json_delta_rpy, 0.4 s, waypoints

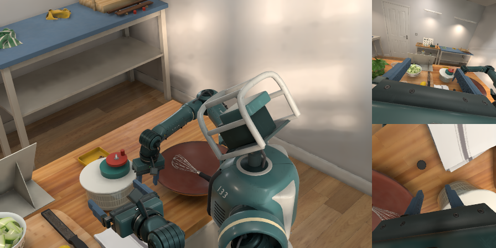R 392 -313 129, 14 -4 -99, 86 50 10, 54. L 378 253 568, 62 -78 -7, -78 -62 -4, 110. Base. Camera 155 1146 1345, 5 -84 -55, -100 -2 -5

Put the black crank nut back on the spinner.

{"right": {"position": {"x": -29.5, "y": 26.8, "z": -52.0}, "rotation": {"roll": 0.2, "pitch": 6.4, "yaw": 43.3}, "grip": 0.43}, "left": {"position": {"x": 0.1, "y": 0.2, "z": -0.1}}, "base": {"forward": -0.2, "left": -0.1, "turn_left": 0.0}}
